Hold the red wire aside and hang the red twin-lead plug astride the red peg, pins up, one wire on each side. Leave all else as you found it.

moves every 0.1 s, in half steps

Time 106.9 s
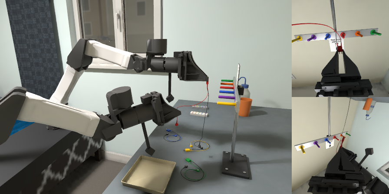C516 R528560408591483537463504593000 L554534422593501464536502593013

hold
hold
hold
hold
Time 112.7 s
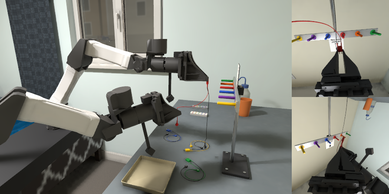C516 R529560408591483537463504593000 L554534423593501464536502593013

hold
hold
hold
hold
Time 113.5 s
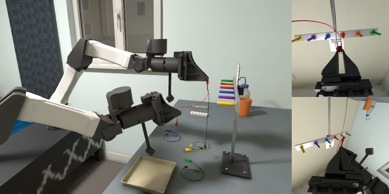C516 R529560408591483537463504593000 L554534423593501464536502593013

R516510490500496498500 L522512506500502500500
R524502488502492494500 L532512507
R530498489504490492500 L538512507502502502500
R528494491506490492500 L534508505
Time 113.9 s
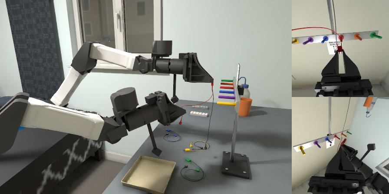C516 R532558406589479540460505591000 L558536423593502463537502593013

R522490492506492492500 L526508504
L516508504500502500500
hold
R502500498
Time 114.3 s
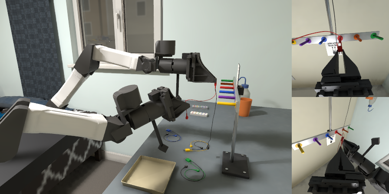C516 R535552405586473542457505590000 L561536423593502462538502593013

hold
hold
hold
hold
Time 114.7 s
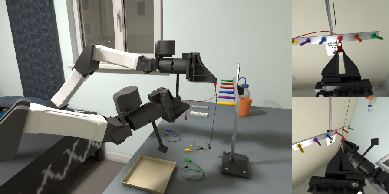C516 R535553405586473542457505590000 L561536423593502462538502593013

hold
hold
hold
hold
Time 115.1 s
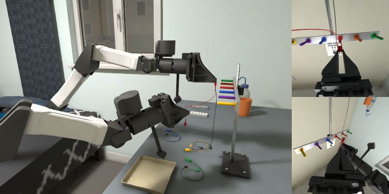C516 R535558405587476543457505590000 L561536423593502462538502593013

hold
hold
hold
hold
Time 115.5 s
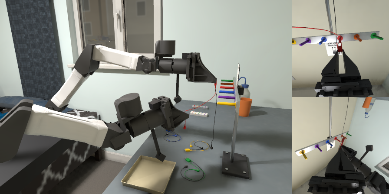C516 R535562405588479543457505590000 L561536423593502462537502593013

hold
hold
hold
hold
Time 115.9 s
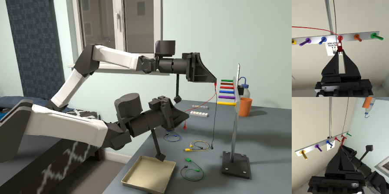C516 R535562405588479543457505590000 L561536423593502462537502593013

hold
hold
hold
hold
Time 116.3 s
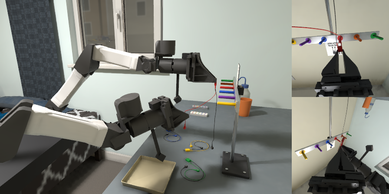C516 R535562405588479543457505590000 L561536423593502462537502593013

hold
hold
hold
hold
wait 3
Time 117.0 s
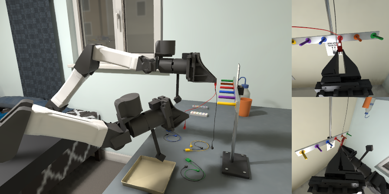C516 R535562405588479543457505590000 L561536423593502462537502593013

hold
hold
hold
hold
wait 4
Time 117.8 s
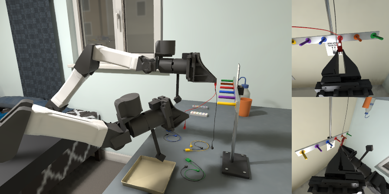C516 R535562405588479543457505590000 L561535423593502463537502593013

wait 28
L506510502
hold
hold
hold
hold
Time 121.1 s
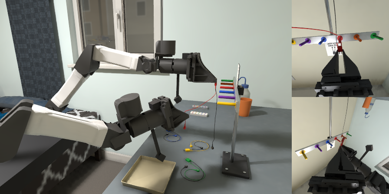C516 R535562405588479543457505590000 L561536423593502463537502593013

hold
hold
hold
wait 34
L510510502
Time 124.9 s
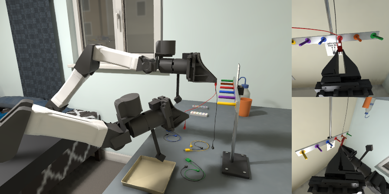C516 R535562405588479543457505590000 L561536423593501463537502593013

L516510500
L522508498
L526506494502500504500
L526504488
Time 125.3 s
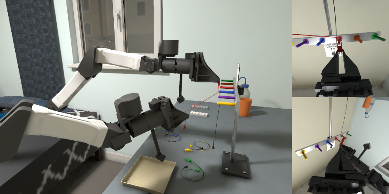C516 R535562405588479543457505590000 L565535422593502463537502593013

L524500488500500500500
L520496488
L516492490496498494500
L512480494496498490500
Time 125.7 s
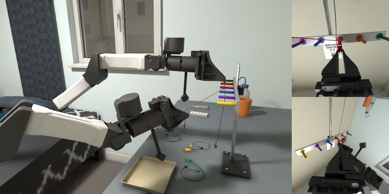C516 R534561405588478543457505590000 L568534420592503462538503592013

hold
hold
hold
hold
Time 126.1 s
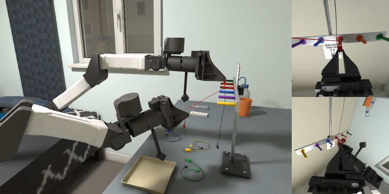C516 R534561405588477543457505590000 L568534420592503462538503592013

hold
L506420496
hold
hold
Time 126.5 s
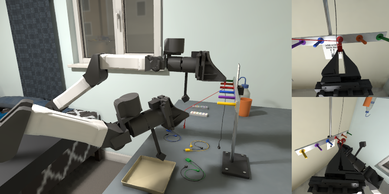C516 R534561405588477543457505590000 L568534420592503462538503592013

hold
hold
hold
hold
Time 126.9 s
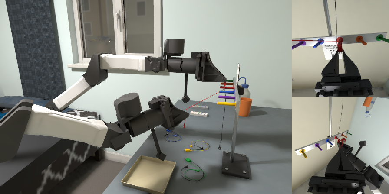C516 R534560405588477543457505590000 L569535420592502462538503592013

hold
hold
hold
hold
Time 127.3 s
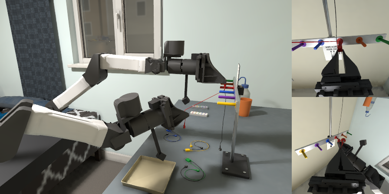C516 R534560405588477543457505590000 L569536420592501462538503592013

hold
hold
hold
hold
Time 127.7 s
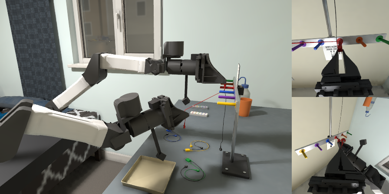C516 R534560405588477543457505590000 L569536420592500462538503592013

hold
hold
hold
hold
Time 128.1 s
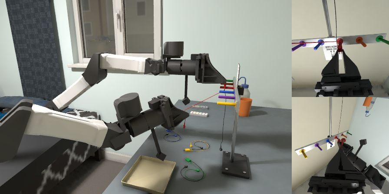C516 R534560405588477543457505590000 L569536420592500462538503592013

hold
hold
hold
hold
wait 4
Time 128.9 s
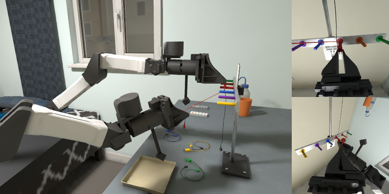C516 R534560405588477543457505590000 L569536420592500462538503592013

hold
hold
hold
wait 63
R498486500502498500524
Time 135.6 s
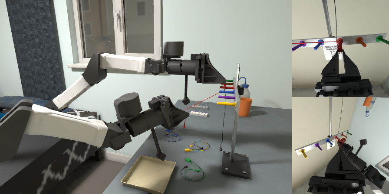C516 R534560405588477543457505590000 L569536420593500462538503593013

hold
hold
hold
hold
